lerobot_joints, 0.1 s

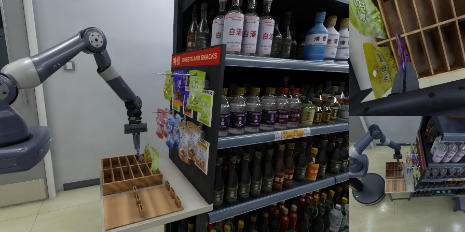R joints -23 64 75 -21 47 -53, 536 137 832, 2 -27 -96, -100 -1 -2, 2. Torso joints 583. Camera 370 -758 1203, 37 90 -22, 93 -37 3
{"j1.pos": -22.7, "j2.pos": 64.3, "j3.pos": 75.4, "j4.pos": -20.7, "j5.pos": 47.2, "j6.pos": -52.7, "grip.pos": 2, "t1.pos": 582.6}

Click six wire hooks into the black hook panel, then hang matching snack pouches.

{"j1.pos": -22.7, "j2.pos": 64.3, "j3.pos": 75.4, "j4.pos": -20.8, "j5.pos": 47.2, "j6.pos": -52.6, "grip.pos": 0, "t1.pos": 582.6}
